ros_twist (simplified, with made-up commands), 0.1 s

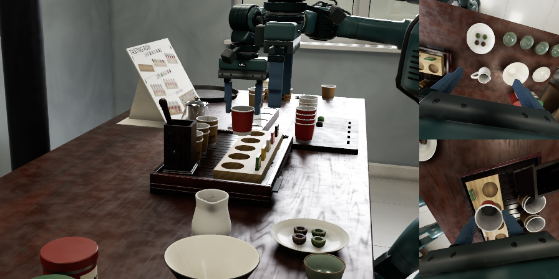R 507 67 197, -1 -1 -100, 100 0 -1, 58. L 381 387 301, 0 0 -100, 0 100 0, 110. Base. Camera 264 1299 476, 24 -93 -27, -97 -26 2

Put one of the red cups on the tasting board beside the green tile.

right_twist: {linear: {x: 0.032, y: 0.108, z: -0.154}, angular: {x: 0.00, y: 0.00, z: 0.00}}
right_gripper: {position: 0.056}
left_twist: {linear: {x: 0.000, y: 0.000, z: 0.000}, angular: {x: 0.00, y: 0.00, z: 0.00}}
left_gripper: {position: 0.110}
cmd_vel: {linear: {x: 0.000, y: 0.000}, angular: {z: 0.00}}
